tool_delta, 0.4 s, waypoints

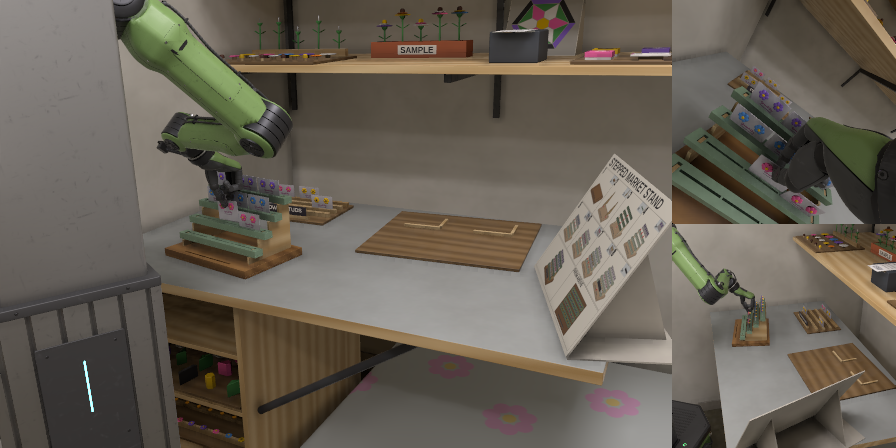R -277 417 1542, 11 99 -1, 62 -6 78, 0, tips 21 42 124, 21 54 125, 6 34 78, -10 33 67. Base. Camera 559, -1 30 95, 100 3 0

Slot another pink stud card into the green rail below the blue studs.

R501499501500500500500t501503499i500497499r500500500 B500500500
